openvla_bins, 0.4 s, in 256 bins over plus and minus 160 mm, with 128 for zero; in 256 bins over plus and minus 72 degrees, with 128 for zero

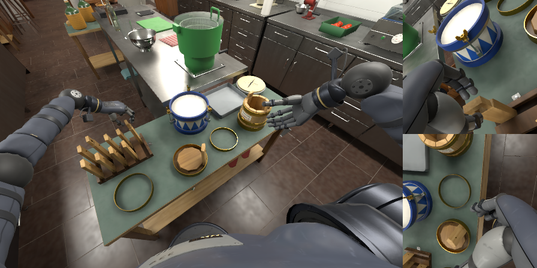R 222 -74 496, -87 11 47, 48 28 83, 96, tips 15 -12 123, 21 106 124, 4 106 125, -13 107 122, -28 104 102. L -363 -58 725, 6 56 82, -83 49 -28, 27, tips 14 -26 124, 23 -68 125, 6 -68 126, -10 -40 66, -22 -39 60. Base. Head -14 53. Camera 1528, 0 -60 -80

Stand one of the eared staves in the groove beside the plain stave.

128 128 128 128 128 128 255 128 128 128 128 128 128 128 128 128 128 128 128 128 128 128 128 128 128 128 128 128 37 128 123 128 128 132 128 128 134 128 128 128 128 128 128 128 128 128 128 128 128
